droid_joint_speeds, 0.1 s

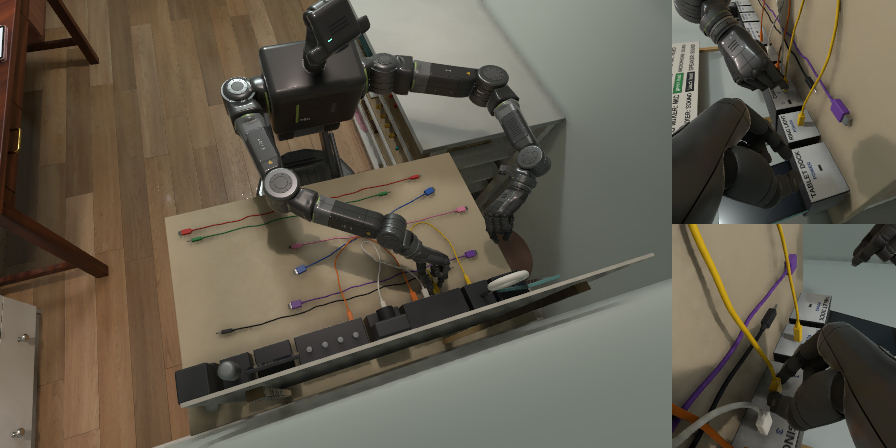R joints 102 -5 -88 51 72 -33 -46, 731 171 38, 76 2 -65, -3 100 -1, 2, tips 16 36 124, 16 60 125, 6 45 63, -10 43 56, -22 41 51. L joints 112 67 -93 77 133 -48 -114, 670 383 100, 78 -1 -63, 1 100 0, 5, tips 15 -33 124, 16 -61 126, 6 -44 74, -10 -40 66, -21 -39 60. Torso joints 130. Base. Camera 896 -228 997, -39 18 -90, 30 95 6

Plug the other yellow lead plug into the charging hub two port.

[-0.05, -0.01, 0.03, -0.10, 0.07, 0.12, -0.25, 1.00, 0.000, 0.000, 0.000, 0.000, 0.000, 0.000, 0.000, 0.000, 0.000, 0.000, 0.000, 0.000, 0.000, 0.000, 0.000, 0.00, -0.01, 0.00, -0.01, 0.00, 0.00, 0.00, 0.95, 0.000, 0.000, 0.000, 0.000, 0.000, 0.000, 0.000, 0.000, 0.000, 0.000, 0.000, 0.000, 0.000, 0.000, 0.000, 0.000, 0.000, 0.000, 0.00]
